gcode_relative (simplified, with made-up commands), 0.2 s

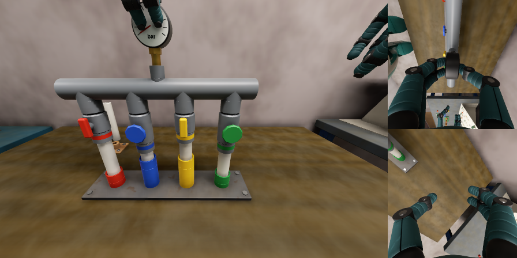R 448 -287 278, 42 1 -91, 70 -63 32, 59, tips 0 -39 145, 12 38 147, -12 37 146. L 433 61 329, 2 -12 -99, 100 -1 2, 17, tips 0 17 144, 12 -17 146, -12 -17 146. Base. Head 0 25. Camera 198 0 264, 91 0 -42, 0 -100 0

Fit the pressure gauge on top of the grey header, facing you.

T1 G91 G1 X0.0 Y0.0 Z0.0 A0.0 B0.0 C0.0 S59.8
T2 G91 G1 X0.5 Y-0.4 Z-8.2 A0.0 B0.0 C0.0 S1.8
T2 M100 (middle) 0.0 1.0 -1.2
